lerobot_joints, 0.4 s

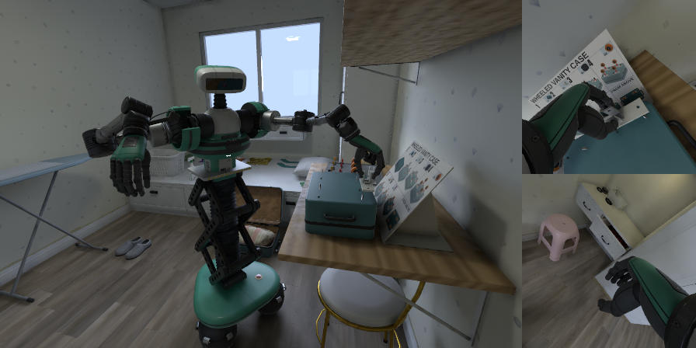R joints 132 98 -107 115 -114 87 -131, 422 -490 1116, 1 1 -100, 82 -57 0, 42, tips 15 18 125, 21 75 125, 4 76 125, -12 76 122, -28 78 109. L joints 93 12 -75 48 44 -85 68, 707 146 1064, 2 0 -100, -81 -58 -1, 20, tips 15 -28 124, 24 -63 126, 6 -64 125, -10 -43 56, -22 -41 51. Torso joints 286. Base. Camera 1100 -640 1336, -74 60 -30, 64 77 -4
{"right_j1.pos": 132.2, "right_j2.pos": 98.3, "right_j3.pos": -106.5, "right_j4.pos": 115.4, "right_j5.pos": -114.3, "right_j6.pos": 86.6, "right_j7.pos": -130.9, "right_grip.pos": 44, "right_thumb_x.pos": 15.0, "right_thumb_y.pos": 18.3, "right_thumb_z.pos": 124.5, "right_index_x.pos": 21.0, "right_index_y.pos": 74.8, "right_index_z.pos": 124.8, "right_middle_x.pos": 4.1, "right_middle_y.pos": 75.8, "right_middle_z.pos": 125.0, "right_ring_x.pos": -12.4, "right_ring_y.pos": 76.3, "right_ring_z.pos": 121.8, "right_little_x.pos": -27.6, "right_little_y.pos": 77.8, "right_little_z.pos": 109.1, "left_j1.pos": 93.2, "left_j2.pos": 12.5, "left_j3.pos": -75.0, "left_j4.pos": 47.8, "left_j5.pos": 44.2, "left_j6.pos": -85.2, "left_j7.pos": 68.3, "left_grip.pos": 21, "left_thumb_x.pos": 15.2, "left_thumb_y.pos": -28.3, "left_thumb_z.pos": 124.1, "left_index_x.pos": 24.3, "left_index_y.pos": -63.1, "left_index_z.pos": 126.1, "left_middle_x.pos": 6.2, "left_middle_y.pos": -63.6, "left_middle_z.pos": 125.3, "left_ring_x.pos": -10.2, "left_ring_y.pos": -42.9, "left_ring_z.pos": 55.9, "left_little_x.pos": -21.9, "left_little_y.pos": -41.3, "left_little_z.pos": 51.0, "t1.pos": 286.4, "forward.pos": 0.0, "left.pos": 0.0, "turn_left.pos": 0.0}

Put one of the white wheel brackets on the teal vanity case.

{"right_j1.pos": 132.2, "right_j2.pos": 98.3, "right_j3.pos": -106.5, "right_j4.pos": 115.4, "right_j5.pos": -114.3, "right_j6.pos": 86.6, "right_j7.pos": -130.9, "right_grip.pos": 44, "right_thumb_x.pos": 15.0, "right_thumb_y.pos": 18.7, "right_thumb_z.pos": 123.8, "right_index_x.pos": 21.0, "right_index_y.pos": 75.0, "right_index_z.pos": 124.8, "right_middle_x.pos": 4.1, "right_middle_y.pos": 75.9, "right_middle_z.pos": 125.0, "right_ring_x.pos": -12.5, "right_ring_y.pos": 76.5, "right_ring_z.pos": 121.7, "right_little_x.pos": -27.5, "right_little_y.pos": 77.6, "right_little_z.pos": 109.1, "left_j1.pos": 92.0, "left_j2.pos": 15.2, "left_j3.pos": -75.1, "left_j4.pos": 54.3, "left_j5.pos": 43.2, "left_j6.pos": -86.5, "left_j7.pos": 72.0, "left_grip.pos": 5, "left_thumb_x.pos": 19.3, "left_thumb_y.pos": -57.2, "left_thumb_z.pos": 113.1, "left_index_x.pos": 21.5, "left_index_y.pos": -46.8, "left_index_z.pos": 120.6, "left_middle_x.pos": 5.5, "left_middle_y.pos": -50.7, "left_middle_z.pos": 120.0, "left_ring_x.pos": -10.6, "left_ring_y.pos": -42.4, "left_ring_z.pos": 55.6, "left_little_x.pos": -21.5, "left_little_y.pos": -41.3, "left_little_z.pos": 50.9, "t1.pos": 286.4, "forward.pos": -0.1, "left.pos": 0.1, "turn_left.pos": 0.0}
